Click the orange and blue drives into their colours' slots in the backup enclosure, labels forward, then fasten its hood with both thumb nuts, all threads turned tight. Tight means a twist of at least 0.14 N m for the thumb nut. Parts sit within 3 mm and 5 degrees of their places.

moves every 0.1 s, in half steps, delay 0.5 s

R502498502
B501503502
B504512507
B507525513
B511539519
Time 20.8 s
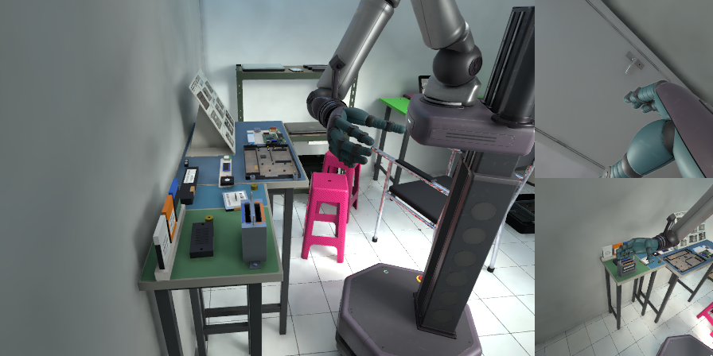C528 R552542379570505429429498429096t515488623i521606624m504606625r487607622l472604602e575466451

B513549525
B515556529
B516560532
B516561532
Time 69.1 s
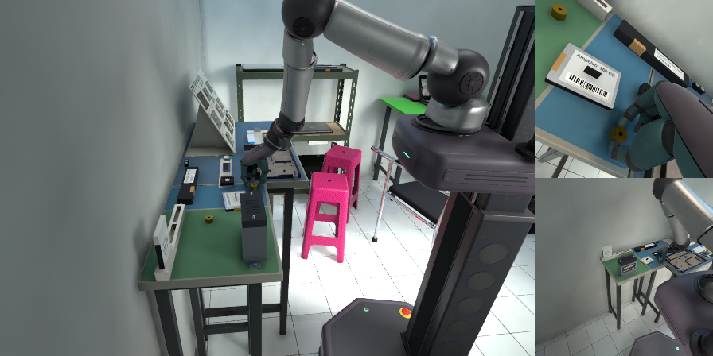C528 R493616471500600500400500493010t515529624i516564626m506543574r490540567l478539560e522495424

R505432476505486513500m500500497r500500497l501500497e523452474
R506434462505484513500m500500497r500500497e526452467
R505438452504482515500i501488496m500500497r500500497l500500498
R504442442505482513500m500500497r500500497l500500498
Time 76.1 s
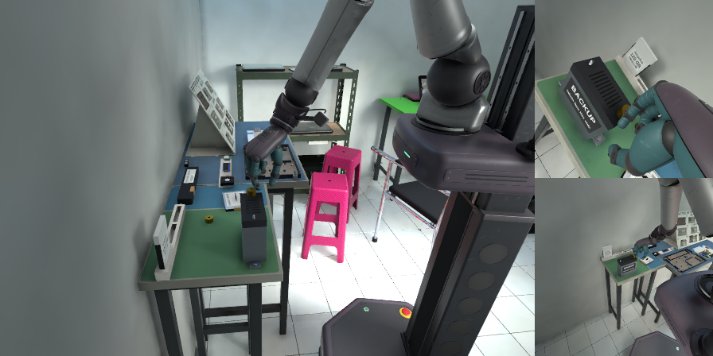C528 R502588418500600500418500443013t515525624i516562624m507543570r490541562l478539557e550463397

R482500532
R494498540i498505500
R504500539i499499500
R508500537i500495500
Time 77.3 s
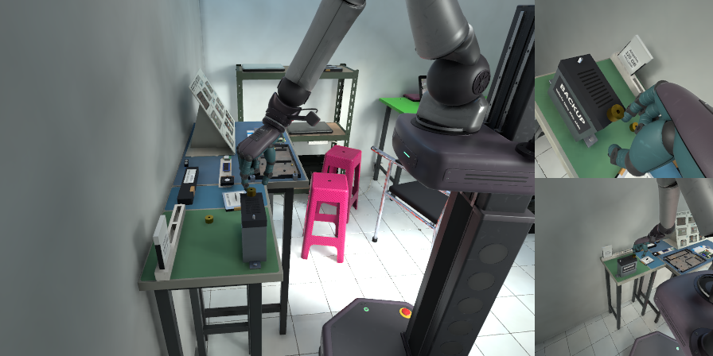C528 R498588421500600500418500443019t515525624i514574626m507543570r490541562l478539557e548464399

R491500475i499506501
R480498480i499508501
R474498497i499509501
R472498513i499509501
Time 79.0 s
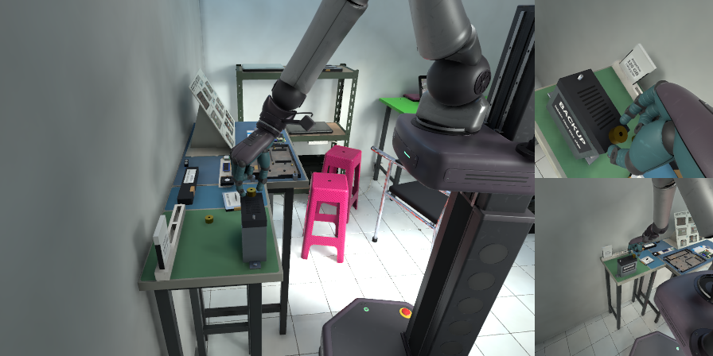C528 R494588414500600500418500443017t515524624i515570625m507543572r490541564l479539559e549465396

R472500553
R461500548i500496499
R439500519i499494499
R448500482i499491499
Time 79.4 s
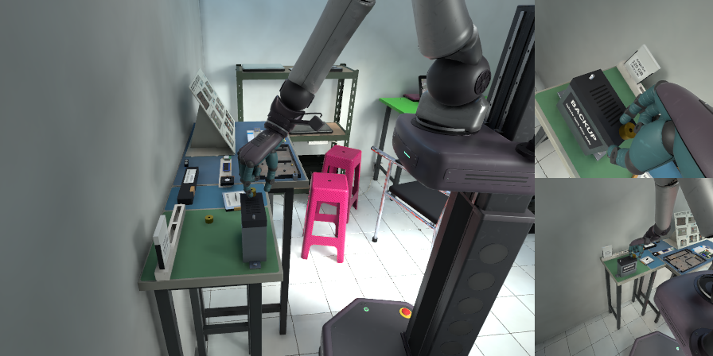C528 R498588413500600500418500443018t515524625i515571626m506543574r490541566l479539559e551463396

R481498454i499498500
R518498446i500501500
R532496445e531488471
R528498463t503501500
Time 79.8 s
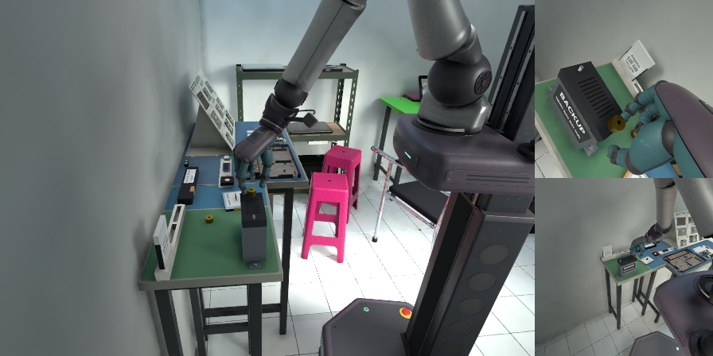C528 R495588419500600500418500442019t515524625i515572626m506544574r490541566l479539559e548465397

R520498500t510503500
R511498527t512507500
R504498535t507506499
R504500523t500502500
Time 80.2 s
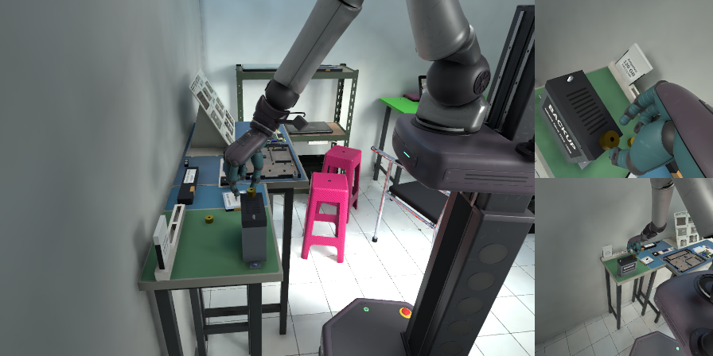C528 R491588413500600500418500443019t509522624i515569625m506544574r490541566l479539559e548466396

Rt498500500
Rt497499500
hold
Rt499505500i499496500
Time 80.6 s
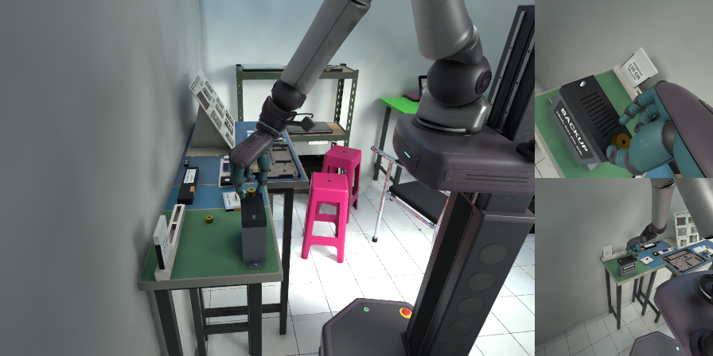C528 R494588412500600500418500443017t517524625i516569625m506544574r490541566l479539559e550465394

R502498504500494500500t500505500
R502498504500488500500i500495500
R502498504500484500500t500504500i501495500
R500500504500484500500t500499500i501495500
R502500502i500497500
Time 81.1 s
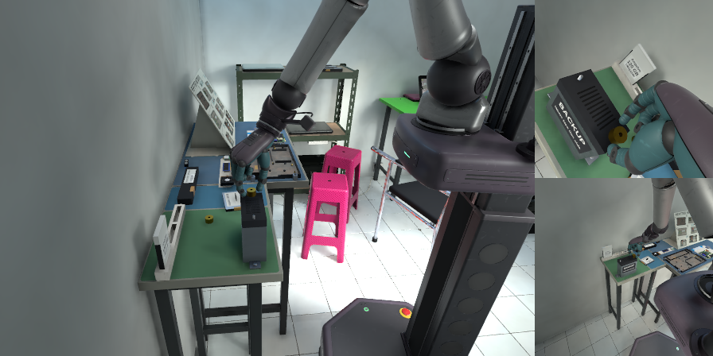C528 R494588414500600500418500443017t515525624i516569625m506544574r490541566l479539559e549465395

Rt501514496i502487496m500500499r500500499l500500499
Rt502529489i504474488m501500497r500500497l500500497
Rt504537482i507464480l501500497
R502498500500514500500t504536483m500500497r500500497
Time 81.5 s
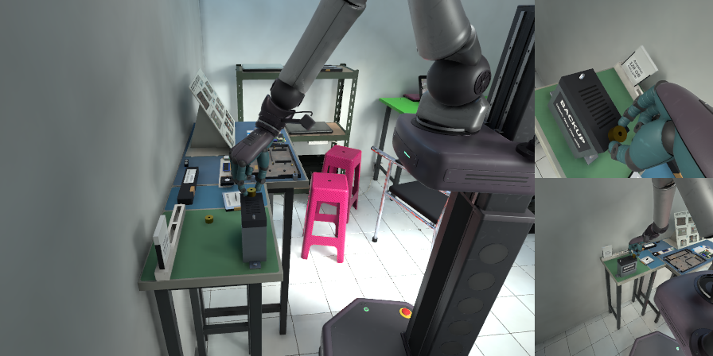C528 R494588414500600500421500439010t515529624i515564626m506544574r490541566l479539559e549465396

R504498500500528500500m500500497r500500497l501501498
R502498502500542500500t506536483i506465481m500500497l501501498
R502498502500546500500m500500497r500500497l500500498
R502498502500548500500t509536482m500500497l500500498e525492475
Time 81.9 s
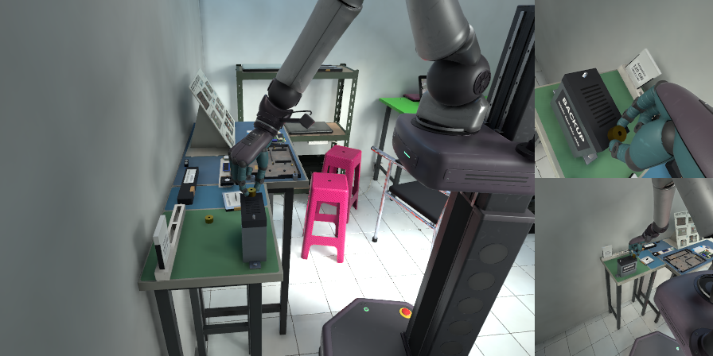C528 R494588414500600500424500435006t515531624i518562625m506544573r490541564l478539558e548466397

R502498502500548500500m500500497r500501497l500500498
R502498502500548500500
R502498502500548500500t511536482m500500497l500501498
R502498502500548500500r499501498
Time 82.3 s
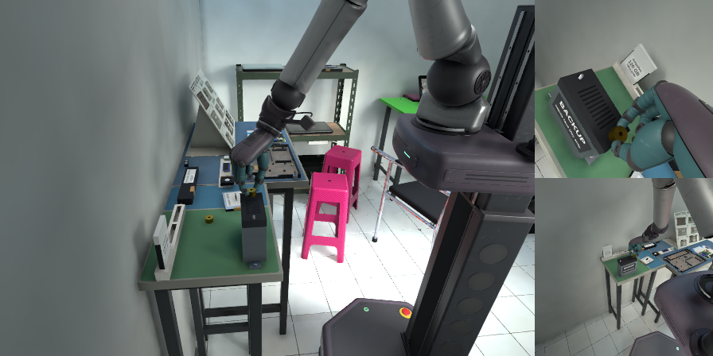C528 R494588414500600500417500445006t512532624i516561625m507544569r490541561l479540555e550465396

R504498502500548500500
R504498502500548500500t513537482i506466482m500501499r499501499l500501499
R504498502502546500500
R502498502502532500500
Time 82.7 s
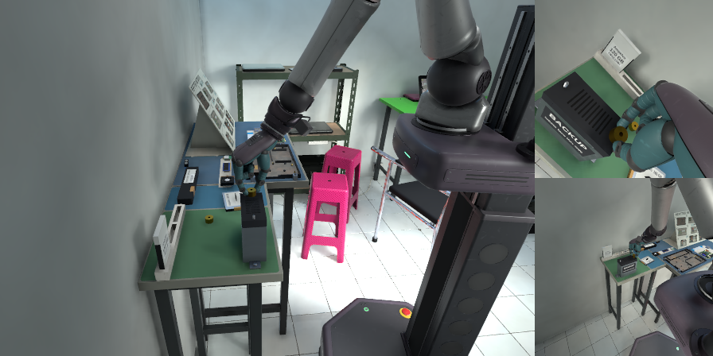C528 R494588414501600500405500469005t511532624i516561625m507544566r490541558l479540553e553463392

hold
R502498500500506500500t515536482r500501500
hold
hold
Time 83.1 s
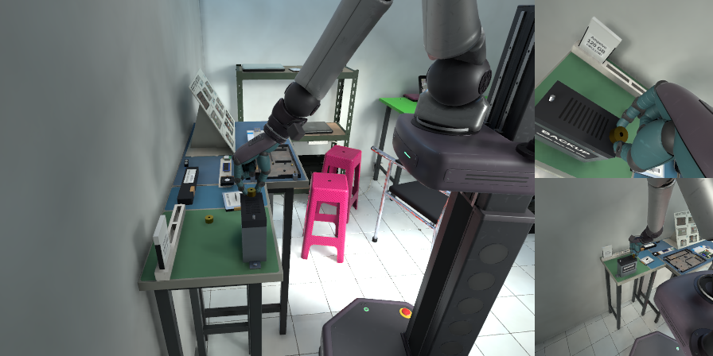C528 R494588414501600499400500495005t510532623i517561625m507544563r490542556l478541551e557463388

R502498500500512500500
R502498500500524500500t515537481i506467482
R502498500500534500500
R502498500500534502500t516537481
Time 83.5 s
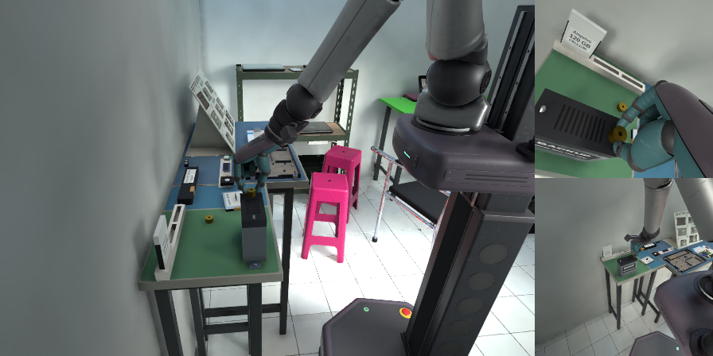C528 R494588414500600500400500509006t510532623i517561625m507545563r490542556l478542551e560463385

R502498500500526502500
Rt518537481i506467483
hold
hold
